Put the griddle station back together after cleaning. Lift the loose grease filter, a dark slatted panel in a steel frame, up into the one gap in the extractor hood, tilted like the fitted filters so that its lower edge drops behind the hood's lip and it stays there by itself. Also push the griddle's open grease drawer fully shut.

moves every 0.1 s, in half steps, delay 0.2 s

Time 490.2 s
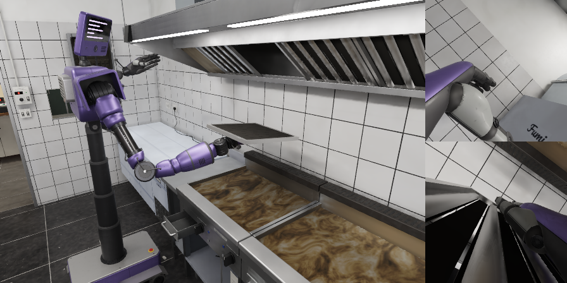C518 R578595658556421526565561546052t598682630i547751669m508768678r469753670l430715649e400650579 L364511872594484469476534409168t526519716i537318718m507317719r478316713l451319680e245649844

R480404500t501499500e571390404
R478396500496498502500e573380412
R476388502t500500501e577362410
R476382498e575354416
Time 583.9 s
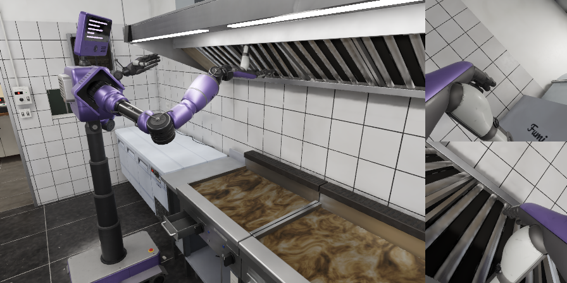C518 R572500667556425535562566543168t530462708i542734688m508749696r472735688l440705662e434581546 L364511871594485469476534409168t526519716i537318718m507317719r478316713l451319680e245649844

R500528496t502499500
R502530494
R502532496t503503501
R502532500t505503501
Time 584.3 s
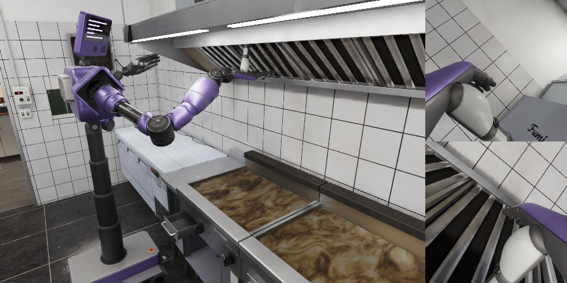C518 R572503667555424534562565543168t533457706i542734688m507747697r472735688l440705662e433585547 L364511872594485469476534409168t526519716i537318718m507317719r478316713l451319680e245649844

R502532502t506503502
R500532500
R500532498t503504502
R500532498t504503501
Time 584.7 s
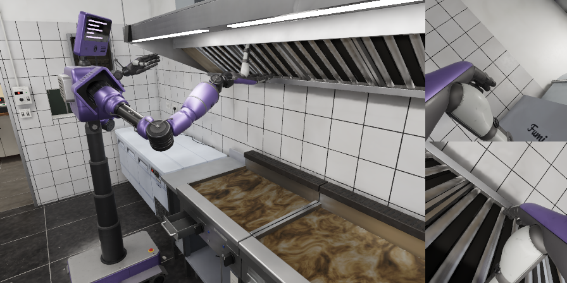C518 R572509667554423533563563544168t537455705i542734688m507747697r472735688l440705662e432591548 L363511872594485469476534409168t526519716i537318718m507317719r478316713l451319680e245649844

R498532500498498504500t506503501e512516527
R498530500t505502501e512514525
R496522496
R493512493
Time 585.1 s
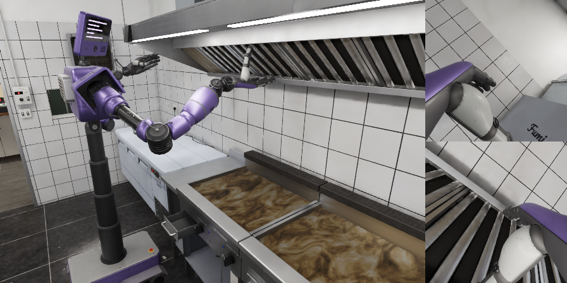C518 R572515667554423534563564544168t542458707i542734688m507747697r472735688l440705662e430595548 L364511872594485469476534409168t526519716i537318718m507317719r478316713l451319680e245649844

R494506495t501500500
hold
hold
hold
